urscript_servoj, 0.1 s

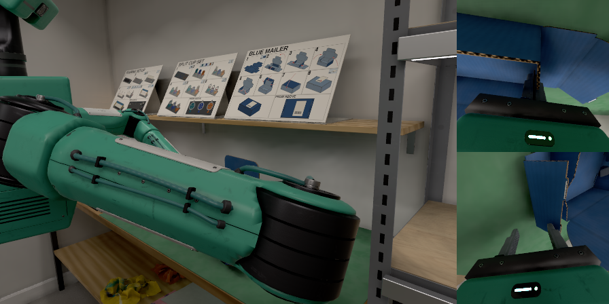R joints 68 59 -88 108 75 -44 56, 592 -221 73, 34 45 -83, 1 88 47, 60. L joints 84 29 -115 109 47 -63 93, 576 95 25, 44 -3 -90, 5 100 0, 2. Torso joints 658. Base. Camera 73 -781 473, 54 82 -19, 83 -56 -3
servoj([1.1891, 1.0233, -1.5390, 1.8905, 1.3071, -0.7651, 0.9756]) # right
rq_move(116) # right
servoj([1.4745, 0.5145, -2.0126, 1.8941, 0.8143, -1.1073, 1.6223]) # left
rq_move(250) # left
set_torso([0.658])
set_base([0.000, 0.000, 0.0000])

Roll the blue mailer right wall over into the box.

servoj([1.0955, 1.0343, -1.5245, 1.9355, 1.0817, -0.5534, 1.1863]) # right
rq_move(79) # right
servoj([1.4647, 0.5094, -2.0172, 1.8840, 0.8094, -1.1028, 1.6242]) # left
rq_move(255) # left
set_base([0.000, 0.000, -0.0003])
